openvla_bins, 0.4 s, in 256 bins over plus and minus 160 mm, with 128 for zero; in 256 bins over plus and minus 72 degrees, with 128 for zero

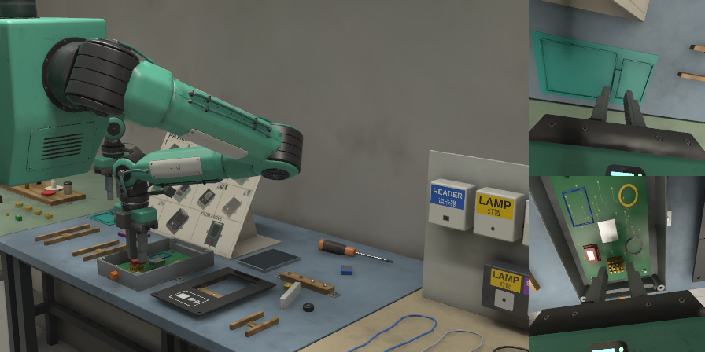R -299 187 1727, 1 97 24, 71 16 -69, 30. L -448 57 2199, -1 97 24, -70 16 -70, 23. Base. Camera 638, 0 -97 -23

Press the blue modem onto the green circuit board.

195 112 127 128 142 131 129 128 128 128 128 128 128 53 128 128 128
